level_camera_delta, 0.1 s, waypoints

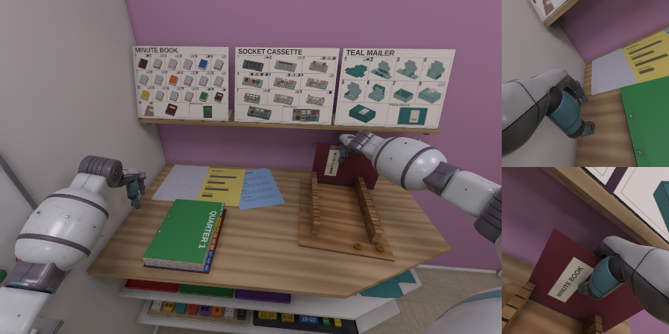R 424 552 909, 7 94 35, 19 -35 92, 20, tips 21 38 153, 34 78 154, 9 78 154. L -430 577 647, -1 100 6, 25 6 -97, 52, tips 21 -22 153, 30 -94 154, 6 -94 154. Base. Head -26 34. Camera 734, 0 56 83, 100 0 0

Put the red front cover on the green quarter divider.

R530500494499500499499t500500500i500500500m500500500 L501501500500500500501t500500500i500500500m500501500 B500500500 E505502
